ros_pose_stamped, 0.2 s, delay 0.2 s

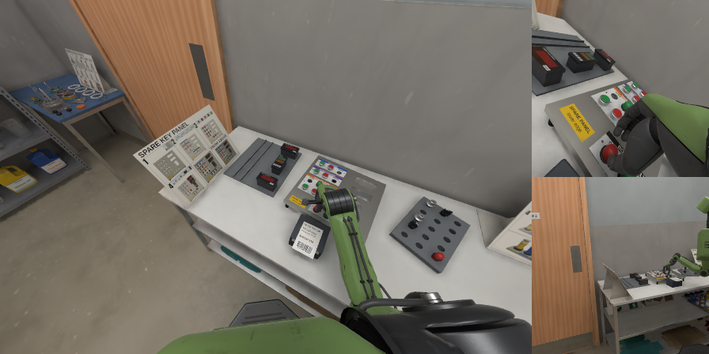R 473 -252 101, 3 -1 -100, 94 -35 3, 28, tips 15 25 125, 23 68 126, 7 69 126, -10 40 66. Base. Camera 128 -8 703, 64 -7 -76, -10 -99 0
pose: {position: {x: 0.4726, y: -0.2524, z: 0.1013}, orientation: {x: 0.821, y: 0.570, z: 0.008, w: 0.013}}
gripper: {position: 0.0285}
thumb: {thumb_x: 0.0152, thumb_y: 0.0252, thumb_z: 0.1246}
index: {index_x: 0.0235, index_y: 0.0684, index_z: 0.1257}
middle: {middle_x: 0.0065, middle_y: 0.0689, middle_z: 0.1256}
ring: {ring_x: -0.0100, ring_y: 0.0402, ring_z: 0.0659}
base: {forward: 0.0000, left: 0.0000, turn_left: 0.000}

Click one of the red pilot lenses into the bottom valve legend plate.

pose: {position: {x: 0.4716, y: -0.2520, z: 0.1034}, orientation: {x: 0.827, y: 0.563, z: -0.001, w: 0.003}}
gripper: {position: 0.0276}
thumb: {thumb_x: 0.0151, thumb_y: 0.0262, thumb_z: 0.1246}
index: {index_x: 0.0234, index_y: 0.0674, index_z: 0.1258}
middle: {middle_x: 0.0065, middle_y: 0.0679, middle_z: 0.1256}
ring: {ring_x: -0.0099, ring_y: 0.0402, ring_z: 0.0660}
